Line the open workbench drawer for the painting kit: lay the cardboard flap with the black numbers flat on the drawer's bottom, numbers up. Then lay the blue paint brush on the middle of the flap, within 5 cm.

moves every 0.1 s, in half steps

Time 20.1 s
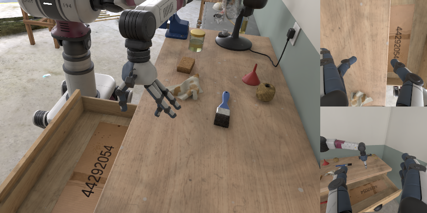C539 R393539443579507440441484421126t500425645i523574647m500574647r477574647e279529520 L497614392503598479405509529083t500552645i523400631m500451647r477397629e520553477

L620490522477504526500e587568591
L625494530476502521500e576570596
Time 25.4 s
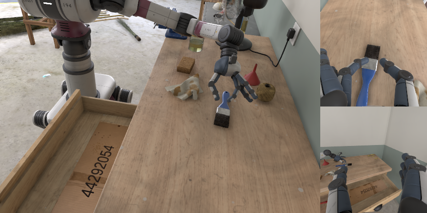C539 R393539443579507440441484421126t500425645i523574647m500574647r477574647e279529519 L567631434489569428402503517024t500523645i523398629m500482647r477402633e538608545

Lt500495500m500505500
Lt500495500m500505500
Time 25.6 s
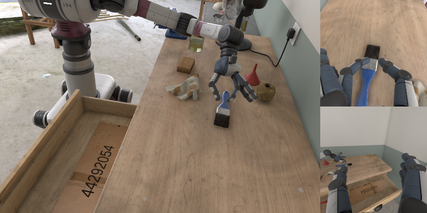C539 R393539443579507440441484421126t500425645i523574647m500574647r477574647e279529519 L567631434489569428402503517019t500520645i523398629m500484647r477402633e538608545

Lt500495500m500505500
Lt500495500m500505500
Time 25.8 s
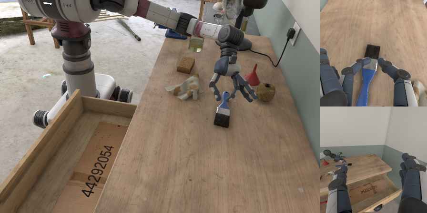C539 R393539443579507440441484421126t500425645i523574647m500574647r477574647e279529519 L567631434489569428402503517013t500518645i523398629m500487647r477402633e538608545

Lt500495500m500505500
Lt500495500m500505500
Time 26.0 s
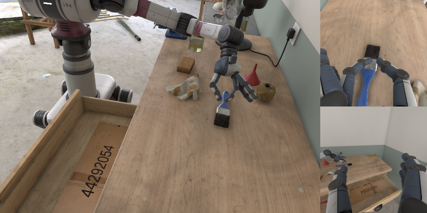C539 R393539443579507440441484421126t500425645i523574647m500574647r477574647e279529519 L567631434489569428402503517008t500515645i523398629m500490647r477402633e538608545

Lt500495500m500505500
Lt500495500m500505500
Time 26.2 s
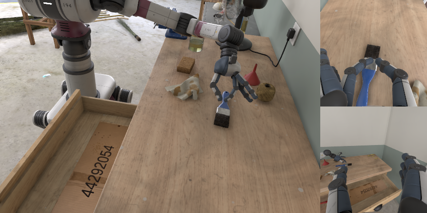C539 R393539443579507440441484421126t500425645i523574647m500574647r477574647e279529519 L567631434489569428402503517002t500512645i523398629m500493647r477402633e538608545

L500502500t500504500m500493500r500498498
Lt500514500m500483500
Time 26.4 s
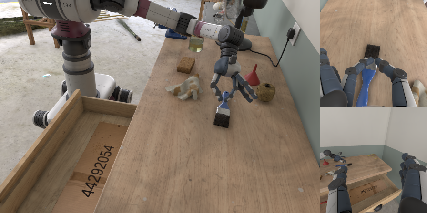C539 R393539443579507440441484421126t500425645i523574647m500574647r477574647e279529519 L567631434489569428402503517004t500513645i523398629m500491647r477402634e538608545

L501504502t500522500m500475500r500495496
L503506501t500527500m500472500
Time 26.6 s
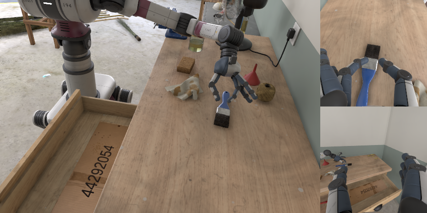C539 R393539443579507440441484421126t500425645i523574647m500574647r477574647e279529519 L567632434489569428402503517032t500525645i523398629m500476647r477402633e538608545

L503506501t500523500m500477500
L502504499
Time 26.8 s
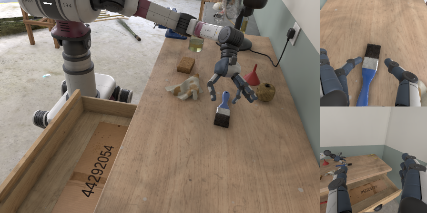C539 R393539443579507440441484421126t500425645i523574647m500574647r477574647e279529519 L568632434489569428402503517060t500539645i523398629m500462647r477399630e538609545

L502504499
L502504499
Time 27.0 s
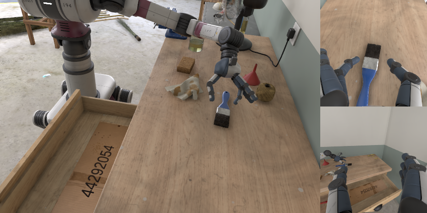C539 R393539443579507440441484421126t500425645i523574647m500574647r477574647e279529519 L568633434489569428402503517068t500543645i523398629m500458647r477398630e538609545

L503506501
L503506501
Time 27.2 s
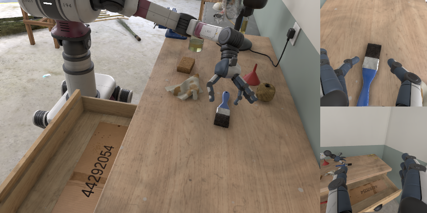C539 R393539443579507440441484421126t500425645i523574647m500574647r477574647e279529519 L568634434489569428402503517069t500544645i523398629m500457647r477398630e538609545

L503506501
L503504501
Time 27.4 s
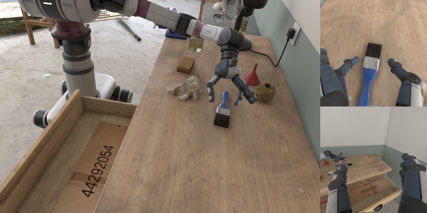C539 R393539443579507440441484421126t500425645i523574647m500574647r477574647e279529519 L568634434489569428402503517069t500544645i523398629m500457647r477398630e538609545

L503506501
L502506499
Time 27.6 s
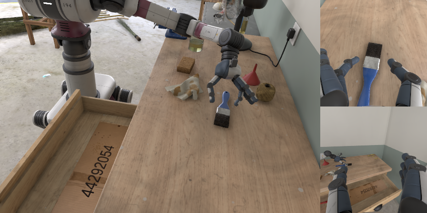C539 R393539443579507440441484421126t500425645i523574647m500574647r477574647e279529519 L569635434489569428402503517069t500544645i523398629m500457647r477398630e538609545

L502506499
L502504499
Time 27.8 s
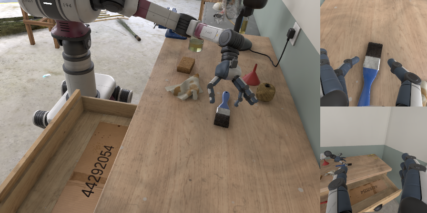C539 R393539443579507440441484421126t500425645i523574647m500574647r477574647e279529519 L569635434489569428402503517069t500544645i523398629m500457647r477398630e538609545

L503504501
L503504501
